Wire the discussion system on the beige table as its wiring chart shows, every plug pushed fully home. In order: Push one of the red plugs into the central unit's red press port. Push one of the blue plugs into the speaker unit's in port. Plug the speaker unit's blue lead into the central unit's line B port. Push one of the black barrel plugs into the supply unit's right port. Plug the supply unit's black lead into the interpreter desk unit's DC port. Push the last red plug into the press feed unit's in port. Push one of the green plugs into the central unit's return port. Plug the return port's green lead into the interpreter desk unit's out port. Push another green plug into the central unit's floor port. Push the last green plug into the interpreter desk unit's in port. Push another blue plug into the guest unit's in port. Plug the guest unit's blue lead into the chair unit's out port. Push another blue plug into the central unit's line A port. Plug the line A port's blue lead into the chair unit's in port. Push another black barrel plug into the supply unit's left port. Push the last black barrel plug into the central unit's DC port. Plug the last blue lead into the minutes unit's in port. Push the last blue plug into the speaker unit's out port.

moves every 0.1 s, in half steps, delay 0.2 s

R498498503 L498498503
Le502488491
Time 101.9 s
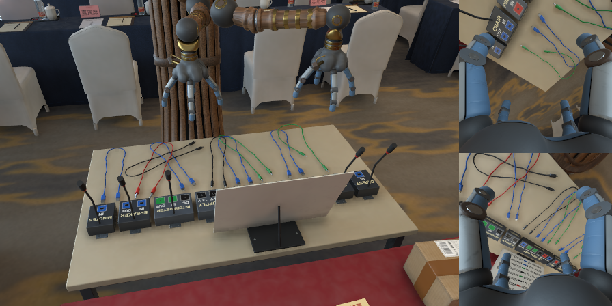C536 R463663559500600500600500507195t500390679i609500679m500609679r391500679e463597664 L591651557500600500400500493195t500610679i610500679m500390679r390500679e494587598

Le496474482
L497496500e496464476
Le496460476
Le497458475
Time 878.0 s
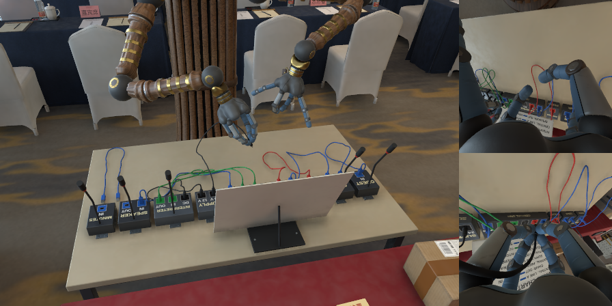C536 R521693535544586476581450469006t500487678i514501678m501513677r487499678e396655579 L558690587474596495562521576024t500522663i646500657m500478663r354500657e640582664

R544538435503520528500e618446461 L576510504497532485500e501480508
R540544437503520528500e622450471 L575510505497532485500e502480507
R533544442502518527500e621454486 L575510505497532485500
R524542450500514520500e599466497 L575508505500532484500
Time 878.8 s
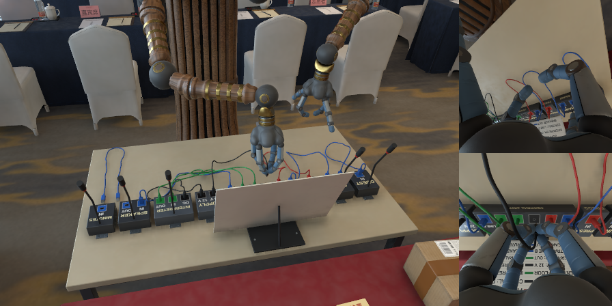C536 R536710510505597475583483447006t500487678i514501678m501513677r487499678e437637569 L594696589493600499594507534024t500522663i646500657m500478663r354500657e641573670

Rt500510495i485499492m499487493r516501491 L526502503
R496500502m499487492
Rt500510494
Ri486499491m499487492r515500491 L496498502
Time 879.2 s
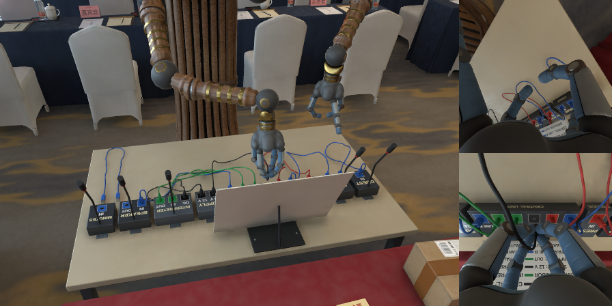C536 R536711509505597475583482447007t500487679i514501678m501513678r487499679e437637569 L605697589499600500598501519024t500522663i646500657m500478663r354500657e641572671

hold
Rt500509495i487499492m499488493
R496498502i486500492 L494498501
Rm499487493
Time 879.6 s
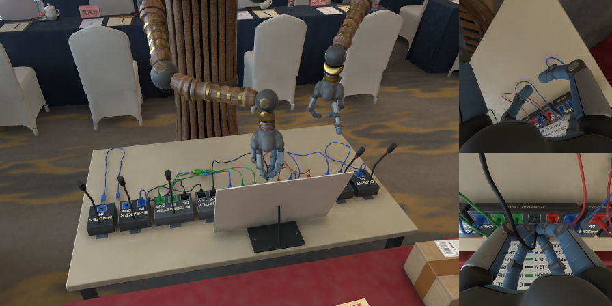C536 R536711509505597475583482447007t500487678i514501678m501513677r487499679e436637569 L604697589500600500598500520024t500522663i646500657m500478663r354500657e641572671

Rt500510494
hold
hold
R497506498499500502500
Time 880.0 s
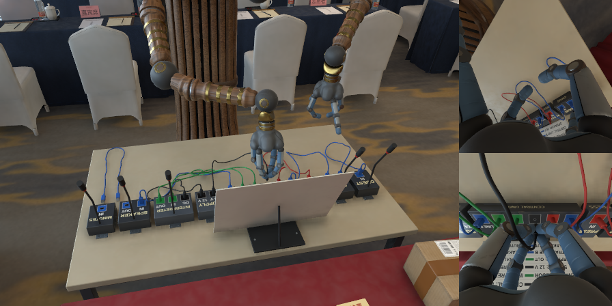C536 R536711509505597475583482447007t500487678i514501678m501513678r487499679e436638569 L604697589500600500598500520024t500522663i646500657m500478663r354500657e641572670

R496516492498500503500
R498518493 L497498500
R495518496499500502500
R497516500
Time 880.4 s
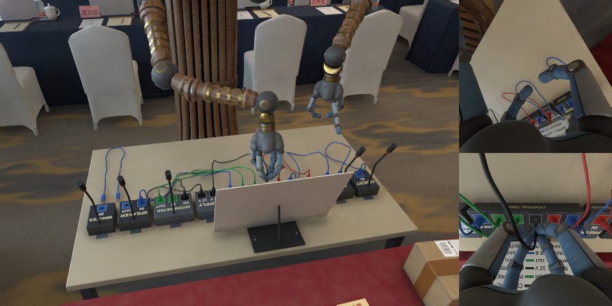C536 R536714508504596474583483447007t500487678i514501678m501514678r487499679e438638569 L604697589500600500598500520024t500522663i646500657m500478663r354500657e641572670

R499512502
R499510502
R496510502
R496508502t500511493i483499490m499484490r518501489
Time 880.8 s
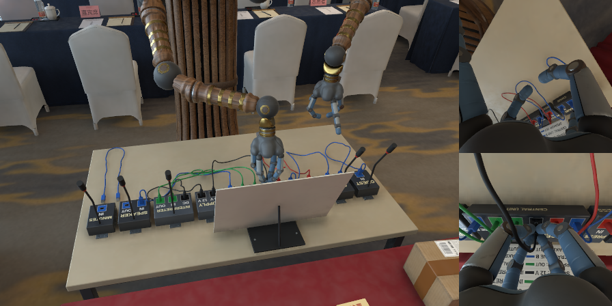C536 R536717507503596474583483447007t500487678i514501678m501514678r487499679e439639570 L604697589500600500598500520024t500522663i646500657m500478663r354500657e641572670

Rt500512493i481499489m500482489r520501488
Rt500514492i479499487m500479487r523501486
Rt500515491i478499486r523501485
Rt500518489i474499482m499475483r528501481
R496510502t500525482i463499471m499464472r538501470
